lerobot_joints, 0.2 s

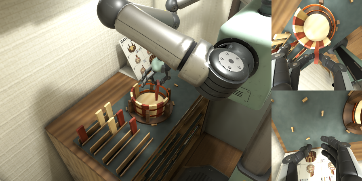R joints 98 39 -118 91 -66 6 53, 562 -262 199, 0 0 -100, 3 100 0, 24, tips 0 -22 145, 23 20 146, 0 20 146, -23 20 146. L joints 110 12 -115 122 -69 3 -119, 404 55 267, 8 9 -99, -72 -69 -12, 5, tips 0 13 145, 23 -77 145, 0 -10 146, -23 -78 145. Torso joints 929. Base. Camera -62 683 951, 51 -52 -68, -74 -67 -5
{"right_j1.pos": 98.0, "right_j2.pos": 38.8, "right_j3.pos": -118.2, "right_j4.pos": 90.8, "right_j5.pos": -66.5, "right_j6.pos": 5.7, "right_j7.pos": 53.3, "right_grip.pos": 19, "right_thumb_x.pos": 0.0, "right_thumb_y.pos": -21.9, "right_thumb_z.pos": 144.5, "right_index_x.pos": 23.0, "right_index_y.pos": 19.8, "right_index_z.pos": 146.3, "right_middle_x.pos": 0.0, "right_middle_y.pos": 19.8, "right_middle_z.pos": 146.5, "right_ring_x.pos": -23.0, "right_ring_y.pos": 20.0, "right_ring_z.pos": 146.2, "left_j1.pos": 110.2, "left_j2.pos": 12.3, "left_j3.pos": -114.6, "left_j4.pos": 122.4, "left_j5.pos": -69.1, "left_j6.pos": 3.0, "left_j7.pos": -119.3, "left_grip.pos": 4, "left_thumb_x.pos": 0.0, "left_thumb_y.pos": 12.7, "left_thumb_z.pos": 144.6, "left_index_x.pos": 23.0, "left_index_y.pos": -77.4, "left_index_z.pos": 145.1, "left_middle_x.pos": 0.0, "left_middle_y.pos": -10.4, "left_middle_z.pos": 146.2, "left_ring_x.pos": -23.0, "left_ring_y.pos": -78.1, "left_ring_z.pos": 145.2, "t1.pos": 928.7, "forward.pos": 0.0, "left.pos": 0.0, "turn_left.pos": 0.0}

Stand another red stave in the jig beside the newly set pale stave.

{"right_j1.pos": 98.0, "right_j2.pos": 38.8, "right_j3.pos": -118.2, "right_j4.pos": 90.8, "right_j5.pos": -66.4, "right_j6.pos": 5.7, "right_j7.pos": 53.3, "right_grip.pos": 19, "right_thumb_x.pos": 0.0, "right_thumb_y.pos": -22.1, "right_thumb_z.pos": 144.5, "right_index_x.pos": 23.0, "right_index_y.pos": 19.9, "right_index_z.pos": 146.2, "right_middle_x.pos": 0.0, "right_middle_y.pos": 20.2, "right_middle_z.pos": 146.4, "right_ring_x.pos": -23.0, "right_ring_y.pos": 20.1, "right_ring_z.pos": 146.2, "left_j1.pos": 109.6, "left_j2.pos": 5.0, "left_j3.pos": -112.3, "left_j4.pos": 120.2, "left_j5.pos": -68.2, "left_j6.pos": 2.7, "left_j7.pos": -126.8, "left_grip.pos": 0, "left_thumb_x.pos": 0.0, "left_thumb_y.pos": 1.0, "left_thumb_z.pos": 139.5, "left_index_x.pos": 23.0, "left_index_y.pos": -78.0, "left_index_z.pos": 144.9, "left_middle_x.pos": 0.0, "left_middle_y.pos": 7.8, "left_middle_z.pos": 137.1, "left_ring_x.pos": -23.0, "left_ring_y.pos": -78.4, "left_ring_z.pos": 145.1, "t1.pos": 928.7, "forward.pos": 0.0, "left.pos": 0.0, "turn_left.pos": 0.0}
